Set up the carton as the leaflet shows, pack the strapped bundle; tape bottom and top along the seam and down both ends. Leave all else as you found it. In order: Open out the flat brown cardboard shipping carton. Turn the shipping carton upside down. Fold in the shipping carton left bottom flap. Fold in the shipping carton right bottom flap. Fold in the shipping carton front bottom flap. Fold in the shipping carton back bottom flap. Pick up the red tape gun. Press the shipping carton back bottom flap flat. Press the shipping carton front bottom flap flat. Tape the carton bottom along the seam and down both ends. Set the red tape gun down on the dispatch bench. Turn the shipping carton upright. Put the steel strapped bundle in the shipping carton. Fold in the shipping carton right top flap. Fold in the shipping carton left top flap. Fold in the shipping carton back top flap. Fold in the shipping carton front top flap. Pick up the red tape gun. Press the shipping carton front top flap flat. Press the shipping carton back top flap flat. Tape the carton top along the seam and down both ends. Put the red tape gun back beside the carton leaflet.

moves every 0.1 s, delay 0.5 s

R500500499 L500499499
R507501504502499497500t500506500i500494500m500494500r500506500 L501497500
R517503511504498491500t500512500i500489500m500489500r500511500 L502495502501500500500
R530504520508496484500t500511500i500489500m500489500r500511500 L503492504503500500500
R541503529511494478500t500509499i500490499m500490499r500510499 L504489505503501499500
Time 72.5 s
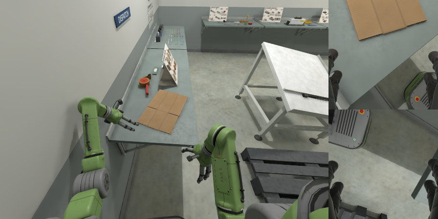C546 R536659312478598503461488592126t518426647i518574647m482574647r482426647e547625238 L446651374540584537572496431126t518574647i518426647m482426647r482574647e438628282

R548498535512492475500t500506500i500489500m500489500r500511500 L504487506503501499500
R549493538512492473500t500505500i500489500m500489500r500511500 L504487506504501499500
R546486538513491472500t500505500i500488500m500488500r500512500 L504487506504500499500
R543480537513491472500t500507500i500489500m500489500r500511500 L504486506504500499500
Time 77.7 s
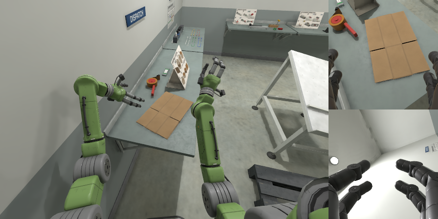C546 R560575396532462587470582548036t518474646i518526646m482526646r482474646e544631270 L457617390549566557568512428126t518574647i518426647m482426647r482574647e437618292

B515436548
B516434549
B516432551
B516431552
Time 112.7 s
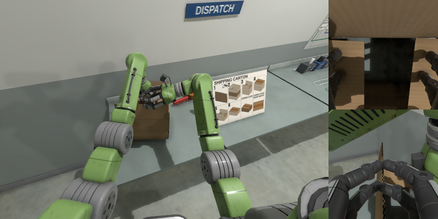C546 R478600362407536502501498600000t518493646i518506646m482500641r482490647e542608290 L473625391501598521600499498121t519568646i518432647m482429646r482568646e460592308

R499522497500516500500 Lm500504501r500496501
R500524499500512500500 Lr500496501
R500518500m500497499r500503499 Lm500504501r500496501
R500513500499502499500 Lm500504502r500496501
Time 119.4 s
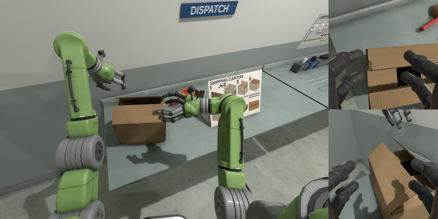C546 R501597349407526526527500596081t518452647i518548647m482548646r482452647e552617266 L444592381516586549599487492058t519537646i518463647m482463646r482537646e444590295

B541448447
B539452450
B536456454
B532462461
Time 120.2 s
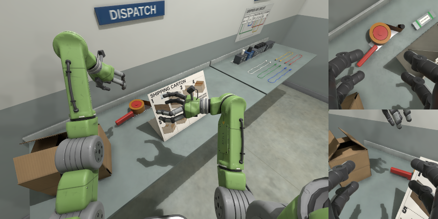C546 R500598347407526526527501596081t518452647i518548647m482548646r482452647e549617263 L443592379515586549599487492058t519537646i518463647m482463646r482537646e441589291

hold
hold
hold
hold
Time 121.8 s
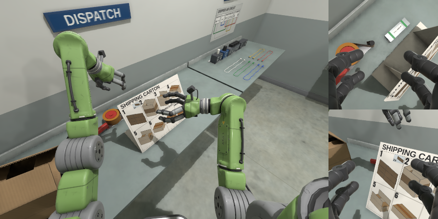C546 R500597348407526526527500596081t518452647i518548647m482548646r482452647e550617264 L443593380515586548599492485058t519537646i518463647m482463646r482537646e441590293

L487515498501529518500
L487515497501529518500
L487516497501530518500
L487516497500530517500
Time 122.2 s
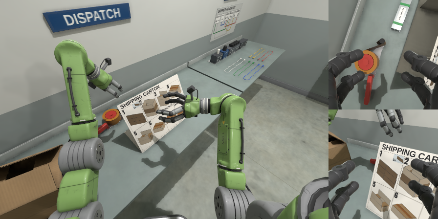C546 R500598348407526526527501596081t518452647i518548647m482548646r482452647e550617263 L437600380511588546582518446058t519537646i518463647m482463646r482537646e440596294

L487515497499530517500
L488515497499530517500
L488516497499530517500
L488515496499530516500
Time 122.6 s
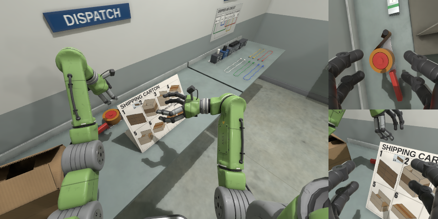C546 R500598348407526526527501596081t518452647i518548647m482548646r482452647e550617263 L431606379507589544545537419058t519537646i518463647m482463646r482537646e438601294

L487515496499530516500e496509498
L487515496498530516500e497507496
Re500499501 L488515496498530516500e497509499
L488515496498531515500
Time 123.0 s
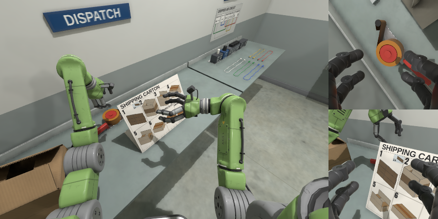C546 R500598348407526526527501596081t518452647i518548647m482548646r482452647e550617263 L426613379505591542502542409058t519537646i518463647m482463646r482537646e436607295

L488515496497531515500
L488515495497531515500
L488516495497531515500
L488515495496531514500
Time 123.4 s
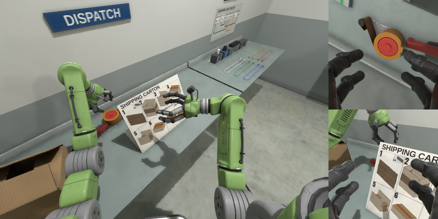C546 R500598348407526526527501596081t518452647i518548647m482548646r482452647e550617263 L420621377500592539448534422058t519537646i518463647m482463646r482537646e435611294

L488515495496531514500
L488515494496531514500
L488515494496531513500
L488514494495531513500
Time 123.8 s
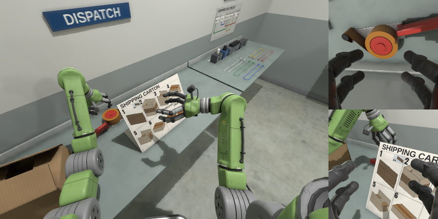C546 R500597348407526526527501596081t518452647i518548647m482548646r482452647e550616263 L415627376497593536413516453058t519537646i518463647m482463646r482537646e433615294

L489515494495532513500
L489516494495532513500
L489514494495530512500
L493508496497518508500
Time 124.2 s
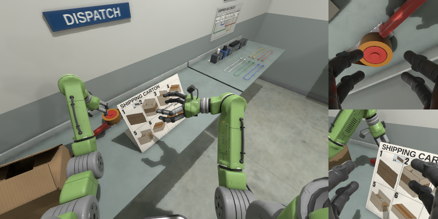C546 R500597348407526526527501596081t518452647i518548647m482548646r482452647e550616263 L410633374495594534400497492058t519537646i518463647m482463646r482537646e431620294

L498502498499507503500
hold
hold
hold
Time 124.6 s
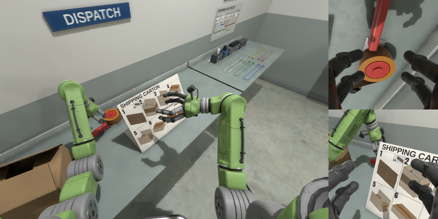C546 R500597348407526526527501596081t518452647i518548647m482548646r482452647e550616263 L404641372491595530412478543058t519537646i518463647m482463646r482537646e430624292

hold
hold
L501499498
hold
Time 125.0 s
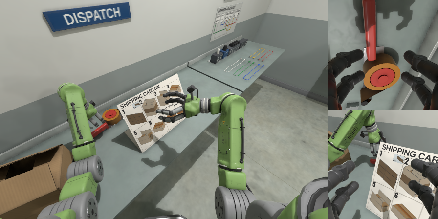C546 R500597348407526526527501596081t518452647i518548647m482548646r482452647e550616263 L402643371490595529423474558058t519537646i518463647m482463646r482537646e430625292

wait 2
Re500495499 L501509500495499498500t500495500i500505500m500505500r500495500e499492503
L502519500490499496500
L502524500487500495500t500495500i500505500m500505500r500495500
L502524500487500495500t500495500i500505500m500505500r500495500
L502522501487500495500t500495500i500505500m500505500r500495500
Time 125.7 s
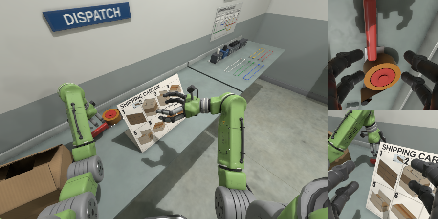C546 R500597348407526526527501596081t518452647i518548647m482548646r482452647e550616263 L402643371490595529423474558058t519537646i518463647m482463646r482537646e430625292

L502523500488500496500t500495500i500505500m500505500r500495500
L501524499493500498500t500495500i500505500m500505500r500495500
L501525499t500495500i500505500m500505500r500495500
L501521498t500496500i500505500m500505500r500495500
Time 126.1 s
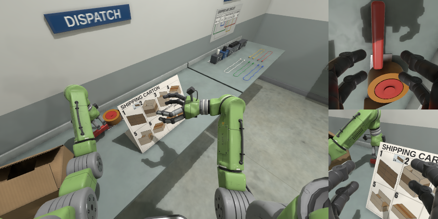C546 R500599348407526526527501596081t518452647i518548647m482548646r482452647e550617263 L403653371495599514421487560048t519532646i518468647m482468646r482532647e429623295

L501515498t500496500i500505500m500505500r500495500
L500507499t500496500i500505500m500505500r500495500
Lt500496500i500505500m500505500r500495500
L500499499t500496500i500505500m500505500r500495500
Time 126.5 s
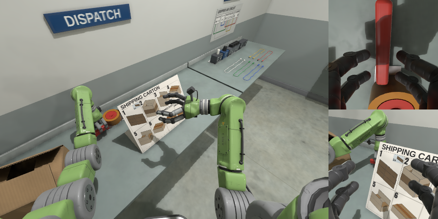C546 R500599348407526526527501596081t518452647i518548647m482548646r482452647e550617262 L403664371500600500421500561036t519525646i518474647m482473646r482526647e428618300

Lt500496500i500506500m500505500r500495500
Lt500496500i500500499m500502500r500495500
Lt500496499i500507498m500506498r500494498
Lt500487494i500521491m500520491r500481491
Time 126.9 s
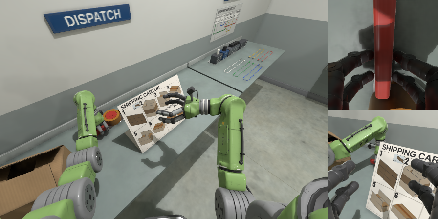C546 R500599348407526526527500596081t518452647i518548647m482548646r482452647e550617263 L403669371500600500421500561025t519520646i518480647m482479646r482521647e428621299

Lt500479489i500533483m500532483r500470483
L501497499t500477488i500535480m500534481r500467481
L501491499
L501481499500500500500i500534481r500468482
L501466499i500534482m500533482
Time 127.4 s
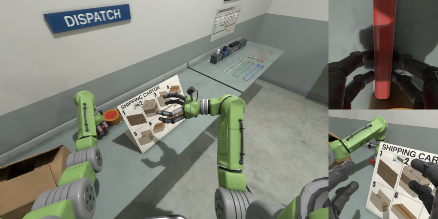C546 R500599348407526526527501596081t518452647i518548647m482548646r482452647e550617263 L403669371500600501421499561019t519516647i518482647m482482647r482516647e428621299

L501453499
L501444499
L501441499501499499500
L504442500502497499500
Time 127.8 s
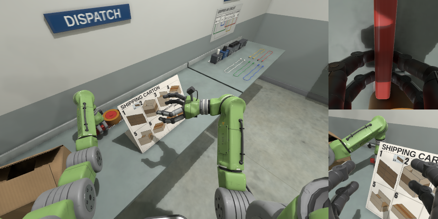C546 R500599348407526526527501596081t518452647i518548647m482548646r482452647e550617262 L403668371500600500421500561016t519515646i518484646m482484646r482515646e428620299

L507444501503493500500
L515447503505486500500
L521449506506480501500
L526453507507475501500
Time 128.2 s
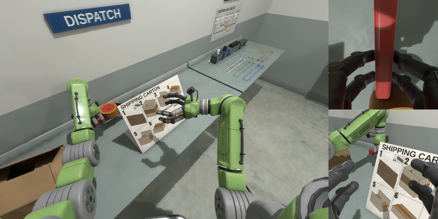C546 R500599348407526526527501596081t518452647i518548647m482548646r482452647e550617262 L403649371499600500421499561016t519515646i518484646m482484646r482516646e428613301

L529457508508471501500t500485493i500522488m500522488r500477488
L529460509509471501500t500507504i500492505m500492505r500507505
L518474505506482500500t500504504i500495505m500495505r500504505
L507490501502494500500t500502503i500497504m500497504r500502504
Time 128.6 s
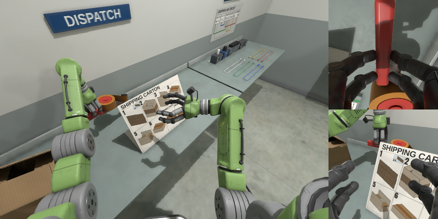C546 R500599348407526526527501596081t518452647i518548647m482548646r482452647e550617262 L408626373498600505412496548000t519507642i518495642m482495641r482505642e429597302

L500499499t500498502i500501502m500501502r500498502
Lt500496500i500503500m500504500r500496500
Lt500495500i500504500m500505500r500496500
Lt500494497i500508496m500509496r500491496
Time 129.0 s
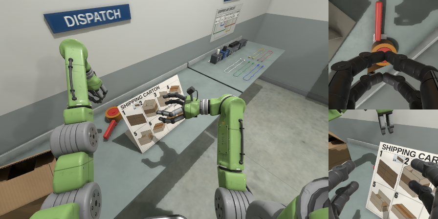C546 R500599348407526526527501596081t518452647i518548647m482548646r482452647e550617263 L419609377493599515401491510000t519509644i518495644m482492644r482507644e436585301

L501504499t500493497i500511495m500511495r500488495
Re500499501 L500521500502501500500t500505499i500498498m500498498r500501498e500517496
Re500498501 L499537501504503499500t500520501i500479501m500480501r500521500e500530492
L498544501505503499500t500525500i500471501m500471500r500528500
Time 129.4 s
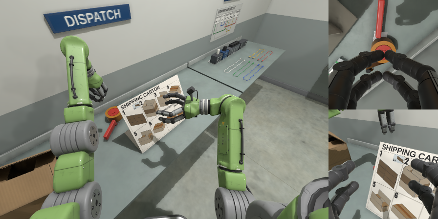C546 R500599348407526526527501596081t518452647i518548647m482548646r482452647e550617263 L419608377492599515401491508000t519508647i518494646m482492647r482506647e437584301

L498544500505503500500t500524500i500472501m500474501r500528501
L498543497505503501500
L499543495506503501500t500506500
L500543493506503501500
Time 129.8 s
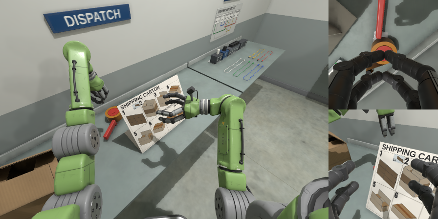C546 R500598348407526526527501596081t518452647i518548647m482548646r482452647e550616263 L419614377493598516401491509000t519509646i518494645m482492646r482506646e436586301

L500538493506503502500
L500522495
hold
hold
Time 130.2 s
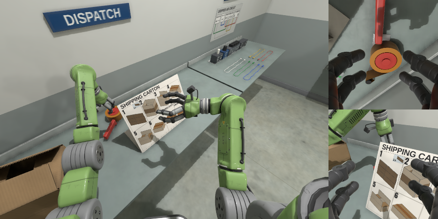C546 R500598348407526526527501596081t518452647i518548647m482548646r482452647e550615262 L418632378494597524401491513056t519536646i518464647m482465647r482535647e437602295

hold
hold
hold
hold
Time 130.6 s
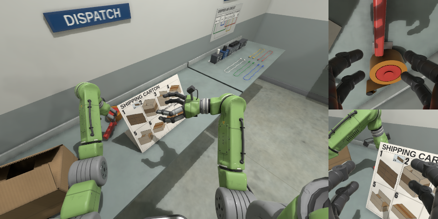C546 R500598348407526526527501596081t518452647i518548647m482548646r482452647e550615263 L418645376493595530402488515059t519537647i518463647m482463647r482537647e438616288

L500509500494501499500t500496500i500504500m500504500r500496500
L500518502489501497500t500495500i500505500m500505500r500495500
L500522504487500496500t500495500i500505500m500505500r500495500
L500522504486500497500t500495500i500505500m500505500r500494500
L500522503486501497500t500495500i500505500m500505500r500494500
L500521502488501497500t500495500i500505500m500506500r500494500
L500523500493500498500t500495500i500505500m500506500r500494500
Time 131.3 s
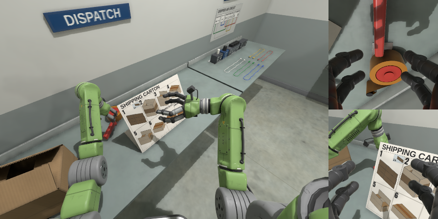C546 R500598348407526526527500596081t518452647i518548647m482548646r482452647e550615263 L418646376494596527402489516057t519536647i518463647m482464647r482536647e437615290

L500524499t500495500i500505500m500506500r500494500
L501521498t500495500i500505500m500506500r500494500
L501514498t500495500i500505500m500506500r500494500
L501507499t500495500i500505500m500506500r500494500
